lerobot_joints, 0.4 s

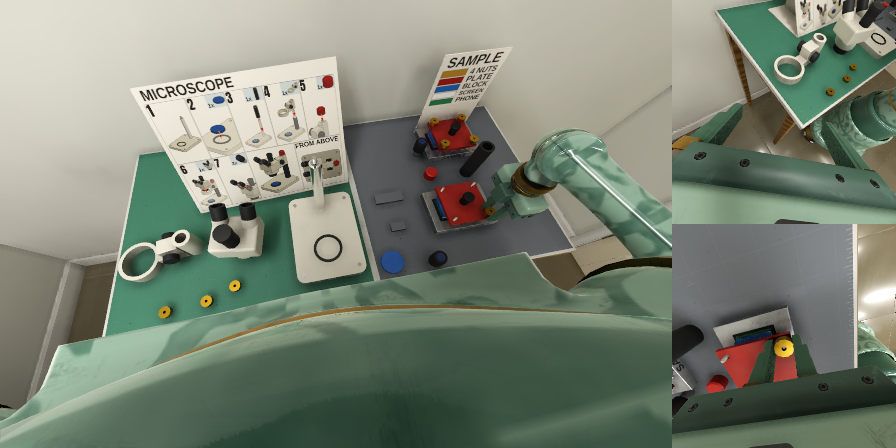R joints -16 56 11 118 92 -113 147, 304 -440 59, 0 -1 -100, -100 4 0, 24. L joints -60 49 60 84 153 -94 111, 201 590 148, 53 -52 -67, -71 -71 -1, 110. Torso joints 345. Base. Camera 122 -12 575, 39 -8 -92, -19 -98 0
{"right_j1.pos": -16.1, "right_j2.pos": 55.8, "right_j3.pos": 10.7, "right_j4.pos": 118.4, "right_j5.pos": 91.9, "right_j6.pos": -113.0, "right_j7.pos": 147.2, "right_grip.pos": 22, "left_j1.pos": -60.3, "left_j2.pos": 49.3, "left_j3.pos": 60.5, "left_j4.pos": 84.4, "left_j5.pos": 153.4, "left_j6.pos": -93.5, "left_j7.pos": 111.0, "left_grip.pos": 100, "t1.pos": 344.8, "forward.pos": 0.0, "left.pos": 0.0, "turn_left.pos": 0.0}

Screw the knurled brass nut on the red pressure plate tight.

{"right_j1.pos": -16.1, "right_j2.pos": 55.3, "right_j3.pos": 11.0, "right_j4.pos": 118.5, "right_j5.pos": 91.8, "right_j6.pos": -113.5, "right_j7.pos": 140.0, "right_grip.pos": 35, "left_j1.pos": -60.3, "left_j2.pos": 49.4, "left_j3.pos": 60.4, "left_j4.pos": 84.4, "left_j5.pos": 153.4, "left_j6.pos": -93.5, "left_j7.pos": 111.0, "left_grip.pos": 100, "t1.pos": 344.9, "forward.pos": -0.1, "left.pos": 0.1, "turn_left.pos": 0.0}
